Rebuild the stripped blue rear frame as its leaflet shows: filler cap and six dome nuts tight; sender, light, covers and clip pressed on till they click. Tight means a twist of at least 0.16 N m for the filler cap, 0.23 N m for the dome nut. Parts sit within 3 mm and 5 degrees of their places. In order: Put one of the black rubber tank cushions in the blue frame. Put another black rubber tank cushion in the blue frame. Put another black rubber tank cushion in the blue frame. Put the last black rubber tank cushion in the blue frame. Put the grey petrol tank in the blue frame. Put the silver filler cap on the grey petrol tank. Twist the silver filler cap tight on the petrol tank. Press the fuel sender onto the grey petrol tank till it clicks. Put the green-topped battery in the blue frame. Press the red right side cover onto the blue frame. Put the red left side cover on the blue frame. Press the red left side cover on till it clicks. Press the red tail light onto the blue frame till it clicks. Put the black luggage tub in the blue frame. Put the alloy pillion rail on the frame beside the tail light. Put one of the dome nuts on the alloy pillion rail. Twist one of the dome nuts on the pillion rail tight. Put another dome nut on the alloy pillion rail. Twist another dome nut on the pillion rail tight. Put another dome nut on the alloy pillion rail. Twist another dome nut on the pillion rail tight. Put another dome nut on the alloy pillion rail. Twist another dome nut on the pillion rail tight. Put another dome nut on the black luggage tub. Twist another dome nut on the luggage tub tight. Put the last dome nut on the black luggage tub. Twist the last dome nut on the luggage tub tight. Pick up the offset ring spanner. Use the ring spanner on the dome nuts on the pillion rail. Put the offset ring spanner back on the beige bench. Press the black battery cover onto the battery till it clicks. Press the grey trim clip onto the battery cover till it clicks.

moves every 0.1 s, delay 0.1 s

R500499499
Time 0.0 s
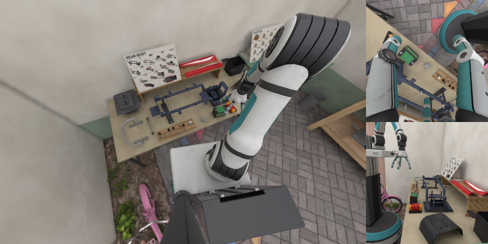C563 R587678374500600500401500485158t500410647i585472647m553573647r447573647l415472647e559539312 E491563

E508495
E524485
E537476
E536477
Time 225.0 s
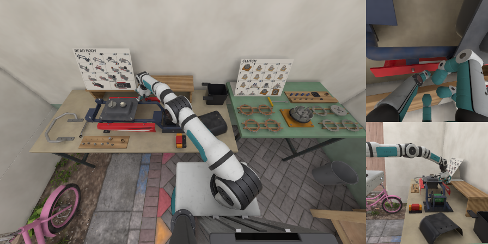C557 R423684434476593529441462571020t500500647i526492608m515522608r484522608l474492609e496604334 E500557

hold
hold
R502502498
R502507498
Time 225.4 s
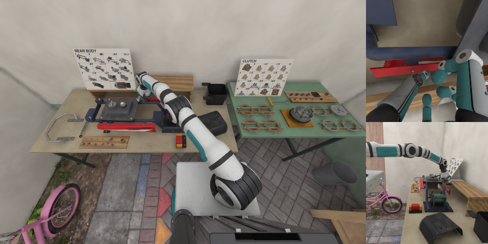C557 R423684434476593529441462571020t500500647i526492608m515522608r484522608l474492609e496604334 E500557

R501509499
R501508499
R501508498
R502509498
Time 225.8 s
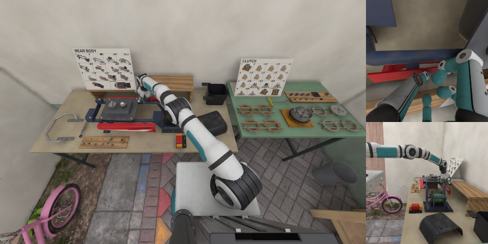C557 R423688435476593529441462571022t500502645i526492608m515522608r484522608l474492609e496607335 E500557

R501511499
R501512499t500493504
Rt500492505
Rt500491506
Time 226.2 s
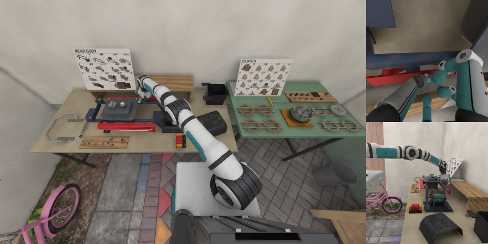C557 R422690435475592530441461571026t500509641i526492608m515522608r484522608l474492609e495609335 E500557

Rt500488507
Rt500489507
R501508498t500487508
R501509498t500485509
R501511498
Rt500483510
Rt500482510
Rt500481511
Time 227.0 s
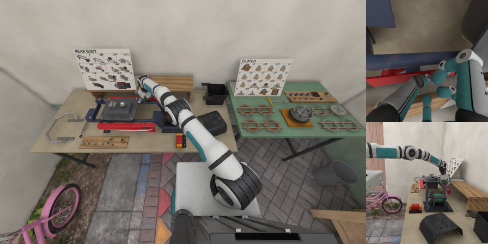C557 R422690435475592530441461571026t500509641i526492608m515522608r484522608l474492609e495609336 E500557

Rt500479511
R502512498t500478512
R502514498t500474513
R502516498t500476512
Rt500471513
Rt500470513
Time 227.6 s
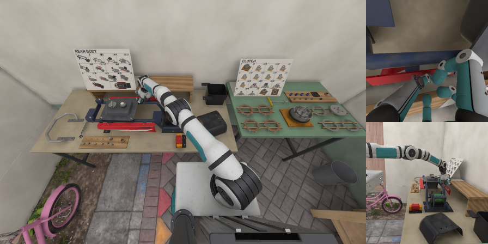C557 R422689436475592531441460571025t500508642i526492608m515522608r484522608l474492609e495609336 E500557

Rt500469514
Rt500471513
R502515497t500468514
R502506497t500467514
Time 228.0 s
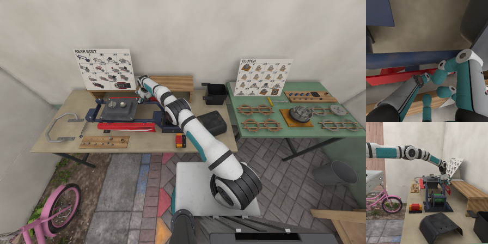C557 R422689436475592531441460570024t500506643i526492608m515522608r484522608l474492609e495609336 E500557

R502497497t500466513
R503491496t500467512
R504488495t500471510
R504484495t500479507
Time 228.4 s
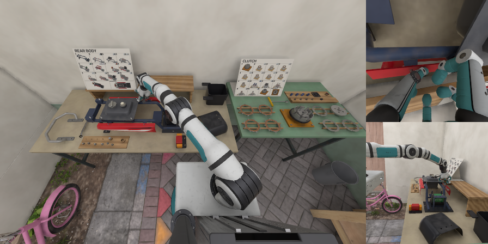C557 R422685435475592530441461571028t500488651i525492608m515522608r484522608l474492609e496606335 E500557

R503482496t500487504
R502485498t500500501
Rt500520494
Rt500521494
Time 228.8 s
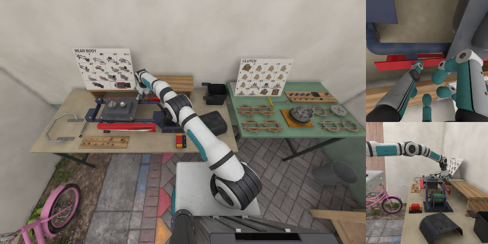C557 R423680434476593529441462571036t500476656i525492608m515522608r484522608l474492609e496602334 E500557

Rt500515494
R503498497t500509496
R508495490500498499500
R515492482499495497500t500504498
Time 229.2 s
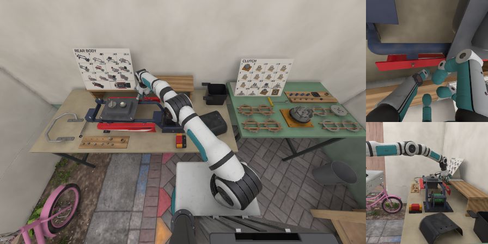C557 R423680434476593529441462571022t500497649i525492608m515522608r484522608l474492609e496601334 E500557

R522492473499492495500
R527495467499491495500
R532496462499490494500t500501499
R537497457498488493500
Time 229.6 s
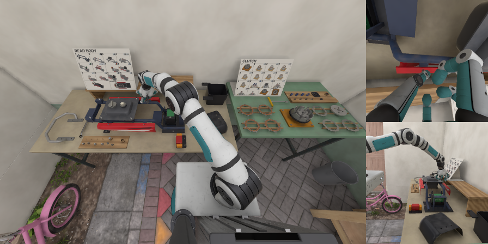C557 R434677420480595525429468562020t500500647i525492608m515522608r484522608l474492609e501576327 E500557

R539499454497486492500
R539499453497486492500
R539500453497486493500
R539500453496486493500
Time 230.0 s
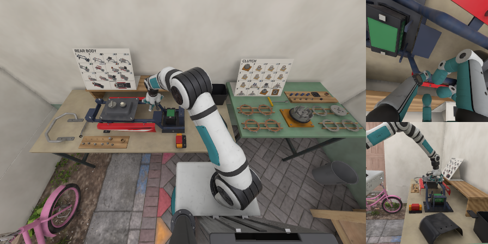C557 R450677400485597519415478547020t500500646i525492608m515522608r484522608l474492609e508559318 E500557

R539503454496486493500
R539507455496486493500
R538514456496487494500
R536520457496487495500
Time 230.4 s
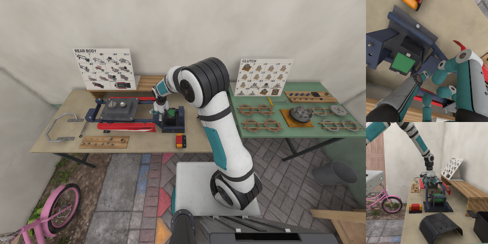C557 R464679383490599512406487531020t500500646i525492608m515522608r484522608l474492609e513551313 E500557

R535525458496487495500
R534527459496488495500
R534527460496488495500
R533526461496488496500
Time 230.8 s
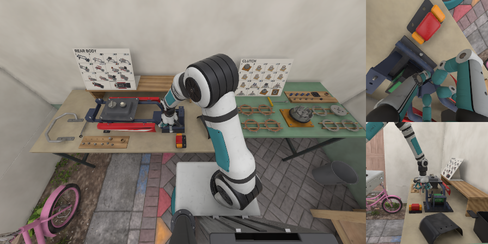C557 R479691365495600506401495514020t500500646i525492608m515522608r484522608l474492609e516547309 E500557

R529523465497489496500
R524519471497491497500
R515512481498495498500
R507504492499498499500
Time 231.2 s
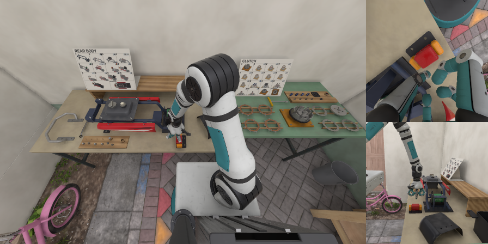C557 R490700352500600500400500499020t500500646i525492608m515522608r484522608l474492609e517548310 E500557

R502500498
hold
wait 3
R501499500
hold
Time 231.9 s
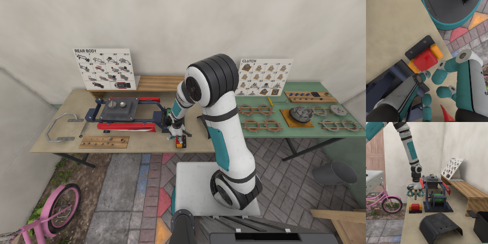C557 R491701351500600500400500498020t500500646i525492608m515522608r484522608l474492609e516548310 E500557

hold
hold
Rt500494503i501499506m501501505r499501505l499500505
Rt500470509i511496523m507509523r493509523l490497523
Rt500439508i535489537m522529537r479529537l466489537
